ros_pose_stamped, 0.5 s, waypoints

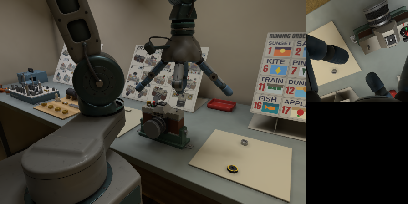R 379 -65 174, 0 0 -100, 93 36 0, 44, tips 0 -29 128, 124 0 138, 0 33 133, -124 0 138. Base. Camera -90 -313 350, 75 56 -35, 59 -81 -3
pose: {position: {x: 0.3789, y: -0.0649, z: 0.1736}, orientation: {x: 0.566, y: 0.825, z: 0.000, w: 0.003}}
gripper: {position: 0.0435}
thumb: {thumb_x: 0.0000, thumb_y: -0.0292, thumb_z: 0.1281}
index: {index_x: 0.1237, index_y: 0.0000, index_z: 0.1384}
middle: {middle_x: 0.0000, middle_y: 0.0333, middle_z: 0.1326}
ring: {ring_x: -0.1239, ring_y: 0.0000, ring_z: 0.1382}
base: {forward: 0.0000, left: 0.0000, turn_left: 0.000}

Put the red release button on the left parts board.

pose: {position: {x: 0.3923, y: 0.0329, z: 0.1582}, orientation: {x: 0.492, y: 0.871, z: 0.000, w: -0.001}}
gripper: {position: 0.0196}
thumb: {thumb_x: 0.0000, thumb_y: -0.0189, thumb_z: 0.1274}
index: {index_x: 0.1236, index_y: 0.0000, index_z: 0.1377}
middle: {middle_x: 0.0000, middle_y: 0.0211, middle_z: 0.1274}
ring: {ring_x: -0.1240, ring_y: 0.0000, ring_z: 0.1381}
base: {forward: -0.0001, left: 0.0000, turn_left: 0.000}
